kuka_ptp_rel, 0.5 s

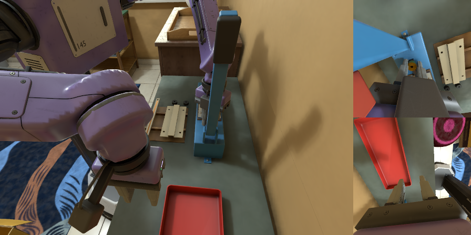R joints 123 64 48 105 -52 -90 -45, 487 -338 185, 0 0 -100, -96 -28 0, 40. L joints 108 2 47 77 -39 -60 -33, 533 -14 99, 2 -10 -99, -97 25 -5, 23. Torso joints 772. Base. Camera 624 -451 524, -32 67 -67, 91 40 -4

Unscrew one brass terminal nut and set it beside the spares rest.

R: PTP_REL {A1 -0.16, A2 -0.10, A3 0.00, A4 -0.11, A5 -0.07, A6 0.15, A7 -0.08}
L: PTP_REL {A1 5.92, A2 -7.36, A3 -10.24, A4 0.01, A5 14.29, A6 7.09, A7 47.82}
L: GRIP(0.0)
